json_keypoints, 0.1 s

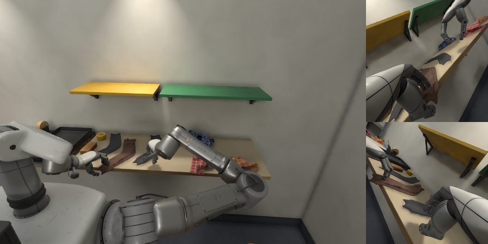R 523 -174 63, 30 16 -94, 82 46 34, 31, tips 15 27 134, 24 74 135, 6 75 135, -11 75 131. L 490 78 6, 36 -19 -91, -81 41 -41, 46, tips 14 -20 134, 25 -82 135, 7 -82 135, -11 -82 131. Base. Camera -238 -360 622, 91 4 -42, 5 -100 2
{"right": {"points": [487.2, -193.0, 175.6, 502.5, -185.3, 54.1, 544.3, -161.7, 71.7], "thumb": [14.7, 27.2, 133.8], "index": [24.4, 74.4, 135.0], "middle": [6.2, 74.5, 135.2], "ring": [-11.2, 75.2, 131.2]}, "left": {"points": [446.8, 100.0, 116.0, 463.7, 91.3, -7.0, 517.2, 64.2, 19.9], "thumb": [13.6, -19.9, 133.7], "index": [24.9, -81.5, 135.1], "middle": [6.7, -82.1, 135.1], "ring": [-11.3, -82.2, 131.2]}, "base": [0.0, 0.0, 0.000]}

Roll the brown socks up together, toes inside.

{"right": {"points": [487.1, -193.0, 175.5, 502.4, -185.3, 54.0, 544.3, -161.7, 71.5], "thumb": [14.2, 27.1, 133.8], "middle": [6.2, 74.6, 135.2]}, "left": {"points": [447.8, 99.7, 117.3, 467.7, 89.4, -4.2, 515.1, 65.4, 19.6], "thumb": [14.6, -24.9, 133.7], "index": [24.8, -77.5, 135.1], "middle": [6.7, -77.1, 135.1], "ring": [-11.3, -77.2, 131.2]}, "base": [-0.2, 0.0, 0.000]}
